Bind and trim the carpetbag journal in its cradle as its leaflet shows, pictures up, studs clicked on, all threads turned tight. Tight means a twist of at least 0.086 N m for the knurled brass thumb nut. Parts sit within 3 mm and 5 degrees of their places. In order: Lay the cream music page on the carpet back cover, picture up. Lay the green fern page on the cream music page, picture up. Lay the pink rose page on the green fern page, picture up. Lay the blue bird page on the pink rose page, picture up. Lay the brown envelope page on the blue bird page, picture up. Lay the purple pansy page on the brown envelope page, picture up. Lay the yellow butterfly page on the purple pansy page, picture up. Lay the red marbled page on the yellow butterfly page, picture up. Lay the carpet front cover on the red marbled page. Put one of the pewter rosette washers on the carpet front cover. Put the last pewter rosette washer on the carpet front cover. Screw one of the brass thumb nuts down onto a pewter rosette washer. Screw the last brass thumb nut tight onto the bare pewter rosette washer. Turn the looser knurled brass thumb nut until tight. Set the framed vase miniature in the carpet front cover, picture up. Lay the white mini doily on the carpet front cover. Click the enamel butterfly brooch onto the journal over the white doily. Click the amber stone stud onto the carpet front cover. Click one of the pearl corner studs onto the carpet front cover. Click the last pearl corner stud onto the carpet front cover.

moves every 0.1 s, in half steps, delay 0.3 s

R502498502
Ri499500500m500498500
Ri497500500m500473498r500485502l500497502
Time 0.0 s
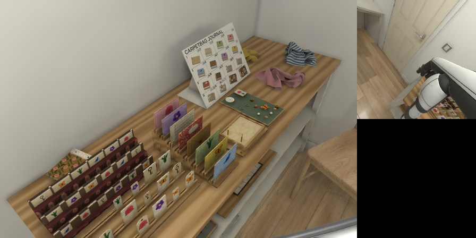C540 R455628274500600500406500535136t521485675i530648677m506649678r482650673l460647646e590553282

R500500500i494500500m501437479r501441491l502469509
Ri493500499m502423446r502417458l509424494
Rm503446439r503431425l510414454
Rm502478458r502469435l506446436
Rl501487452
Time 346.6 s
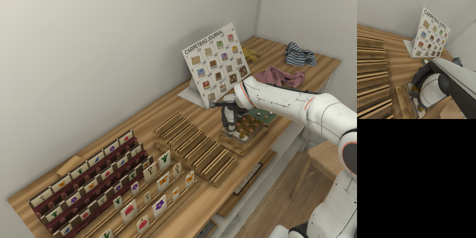C540 R546685459500600500501500600029t519541677i534590678m509592678r486558593l469557583e584589333

Rm500495499
hold
hold
hold
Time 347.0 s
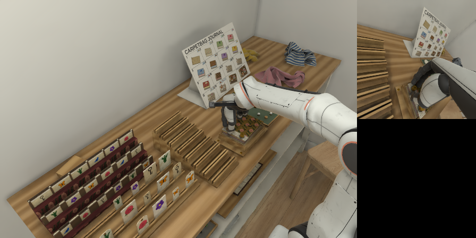C540 R546685459500600500500500600023t521545676i534588678m509590679r486557594l470556584e584589333

hold
R500498498500494500500
R500500498500486500500
R502500498500476500500
R502498498500466500500
R502498500500462502500
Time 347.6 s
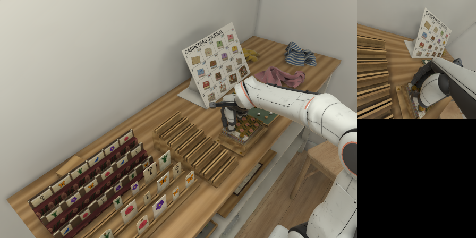C540 R546685459500600500497500600022t521545677i534588678m509588678r486557594l470556584e584589333

R502498500500460502500
R502498500500460502500
R502496502500460502500
R502498502500460502500
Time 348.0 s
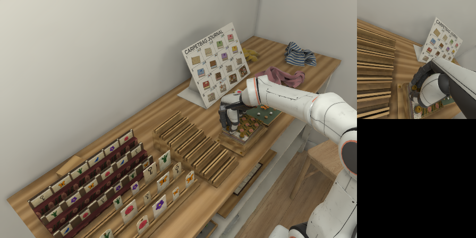C540 R546685459500600500472500596022t521545677i534588678m509588678r486557594l470556584e584589333

R500498500500456502500
R500498500500452502500
R502498500498448502500
R502498500498444502500
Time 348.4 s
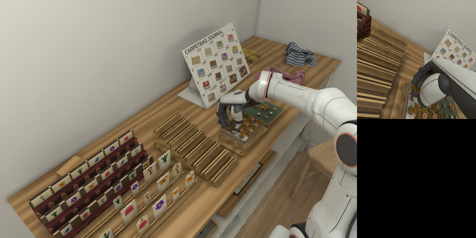C540 R546685459501600500444500583022t521545677i534588678m509588678r486557594l470556584e583589336

R500498502498436502500
R500498502498428502500
R502500502498418502500
R502500502496408502500
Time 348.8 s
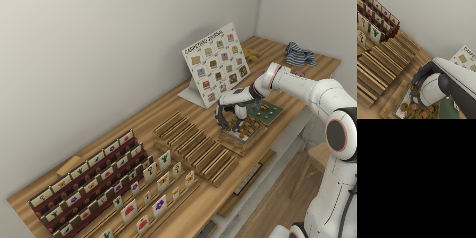C540 R546684459501600501415500553022t521545677i534588678m509588678r486557594l470556584e583590346

R500500502496404500500
R500500502496404500500
R498500502496416500500
R498500502494438499500
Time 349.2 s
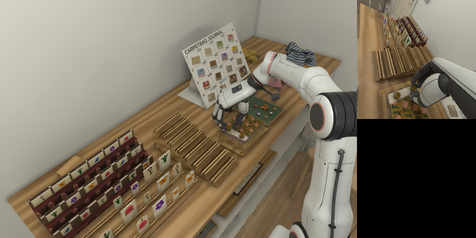C540 R546684460500600502400500490022t521545677i534588678m509588678r486557594l470556584e582595364

R498500500494462497500
hold
hold
R500500496498500498500
